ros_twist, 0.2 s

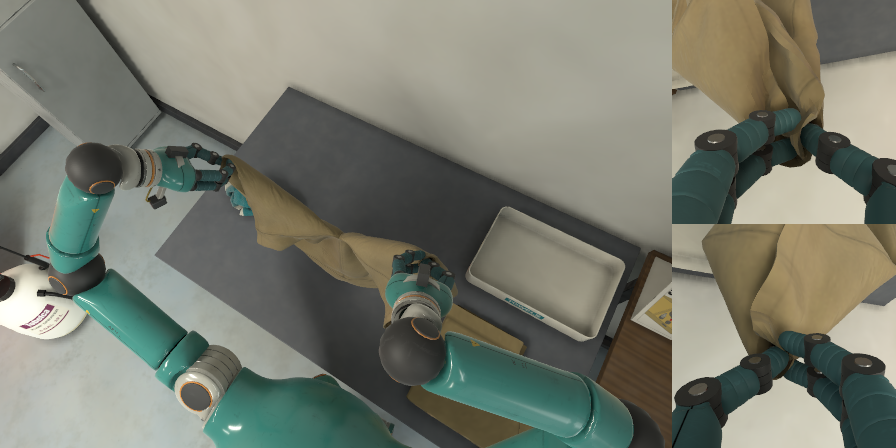R 390 -77 502, 66 11 -74, -16 99 0, 0, tips 0 -5 144, 12 4 147, -12 6 146. L 434 316 499, 58 -33 -75, 49 87 0, 0, tips 0 19 143, 12 4 145, -12 3 143. Base. Camera 171 -95 1170, 32 24 -92, 40 -91 -10

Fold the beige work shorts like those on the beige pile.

right_twist: {linear: {x: -0.075, y: 0.020, z: -0.002}, angular: {x: -0.02, y: 0.06, z: 0.00}}
right_gripper: {position: 0.000}
right_thumb: {thumb_x: 0.000, thumb_y: 0.000, thumb_z: 0.000}
right_index: {index_x: 0.000, index_y: 0.000, index_z: 0.000}
right_middle: {middle_x: 0.000, middle_y: 0.000, middle_z: 0.000}
left_twist: {linear: {x: -0.087, y: 0.014, z: 0.001}, angular: {x: 0.02, y: 0.03, z: 0.00}}
left_gripper: {position: 0.000}
left_thumb: {thumb_x: 0.000, thumb_y: 0.000, thumb_z: 0.000}
left_index: {index_x: 0.000, index_y: 0.000, index_z: 0.000}
left_middle: {middle_x: 0.000, middle_y: 0.000, middle_z: 0.000}
cmd_vel: {linear: {x: 0.000, y: 0.000}, angular: {z: 0.00}}
